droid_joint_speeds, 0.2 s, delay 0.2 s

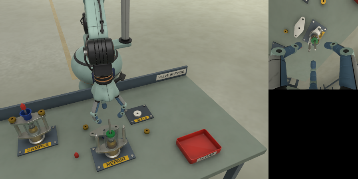R joints 11 39 72 1 64 -11, 592 -119 1040, 0 0 -100, 100 -2 0, 72, tips 0 -44 147, 38 22 146, -38 22 147. Torso joints 315. Base. Camera 1126 -243 1566, -73 31 -61, 40 92 0

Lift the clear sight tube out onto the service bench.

[-0.01, 0.23, 0.07, 0.00, -0.29, 0.00, 0.50, 0.000, 0.000, 0.000, 0.000, 0.000, 0.000, 0.000, 0.000, 0.000, 0.000, 0.000, 0.000, 0.00]
